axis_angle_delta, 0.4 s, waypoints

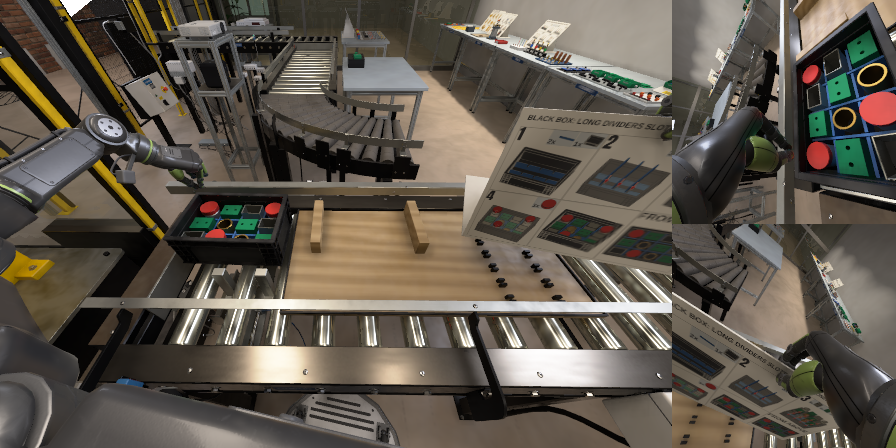R 545 -451 396, 10 -1 -99, 99 -11 10, 0, tips 13 41 123, 23 54 124, 6 53 126, -10 43 56, -22 42 51. L 554 500 157, 24 17 -96, -59 81 0, 0, tips 15 -39 125, 17 -50 125, 7 -43 69, -10 -41 62, -22 -40 56. Base. Head 10 47. Camera 102 11 557, 67 12 -73, 17 -98 0

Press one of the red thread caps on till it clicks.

right position: -0.1 0.4 0.2; rotation: 0.20 0.66 0.72 0.7; thumb: 0.8 2.4 -1.1; index: -0.2 -0.9 -0.4; middle: -0.2 -1.8 -1.1; ring: 0.0 -0.1 0.0; little: 0.1 -0.1 0.1
left position: 0.0 0.2 -0.2; rotation: -0.99 0.12 0.07 0.1; thumb: 0.0 -0.5 -0.1; index: 0.0 0.4 -0.1; middle: 0.0 0.0 0.0; ring: 0.0 -0.1 -0.1; little: 0.0 0.0 0.0
base: 0.0 0.0 0.0
head: -0.2 0.0
